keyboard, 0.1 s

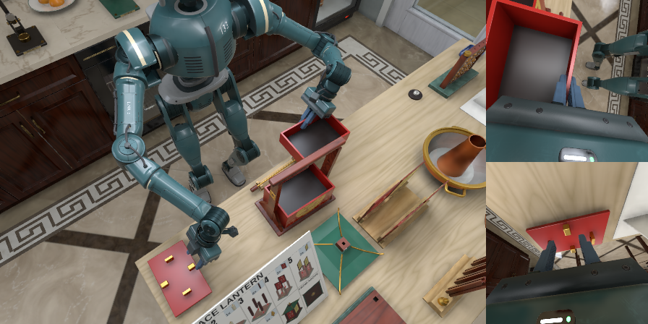R -156 982 246, -37 90 -23, 55 1 -83, 45. L 204 883 687, -43 86 -28, -55 -1 84, 6. Base. Camera 1064, -1 86 52, 100 1 0

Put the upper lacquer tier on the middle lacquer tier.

L> a19 s14 x6
